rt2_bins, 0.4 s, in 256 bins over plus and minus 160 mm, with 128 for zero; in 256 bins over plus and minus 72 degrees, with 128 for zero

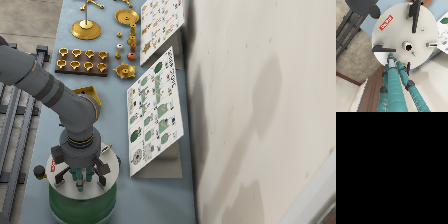R 506 -122 292, 1 0 -100, 4 100 0, 27. Camera 568 -783 1391, 13 64 -76, 99 -3 15

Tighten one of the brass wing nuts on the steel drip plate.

0 128 128 131 127 128 210 201
